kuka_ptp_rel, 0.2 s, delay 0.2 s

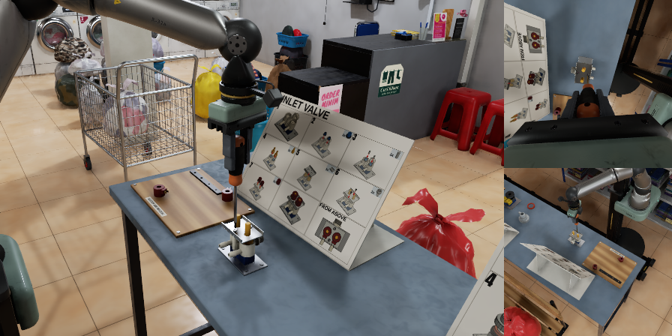R joints 82 29 -44 87 21 73 -143, -166 -492 230, 0 0 -100, -26 97 0, 32. Torso joints 514. Base. Camera -825 -73 582, 74 -51 -43, -56 -83 3

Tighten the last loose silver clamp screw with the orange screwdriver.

PTP_REL {A1 0.01, A2 0.06, A3 0.03, A4 0.28, A5 0.06, A6 -0.30, A7 -0.09}
GRIP(26.1)
